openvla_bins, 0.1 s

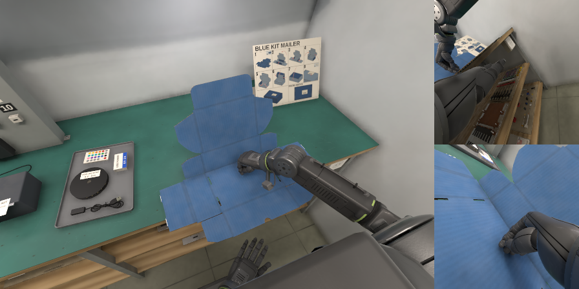R 89 97 685, -14 58 80, -76 -58 29, 0, tips 10 48 100, 16 38 103, 4 34 100, -10 39 101, -23 43 92. L 101 378 583, 27 43 86, -52 82 -24, 24, tips 47 -87 62, 22 -120 82, 3 -128 86, -15 -122 82, -33 -104 71. Base. Head -20 50. Camera 1399, 0 -64 -77

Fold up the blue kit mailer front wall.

128 128 128 128 128 128 0 128 126 130 128 129 129 128 129 128 128 128 128 128 128 128 128 118 135 128 128 128 77 128 128 128 128 128 128 128 128 128 128 128 128 128 128 128 128 128 128 128 128
